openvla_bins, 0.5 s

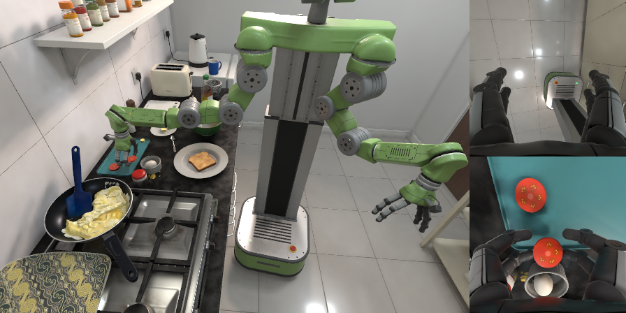R -513 19 1219, -8 76 64, 7 -64 76, 42, tips 19 -29 131, 18 29 130, -18 30 132, -18 -30 131. L 552 214 847, -22 84 50, -97 -24 -3, 126, tips 18 74 147, 18 -74 147, -18 -74 147, -18 74 147. Base. Camera 848, 2 -76 -65

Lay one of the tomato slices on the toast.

131 120 121 129 124 133 85 128 128 128 128 128 128 128 127 127 128 129 127 128 128 128 128 128 128 255 128 128 128 128 128 128 128 128 128 128 128 128 128 128 128
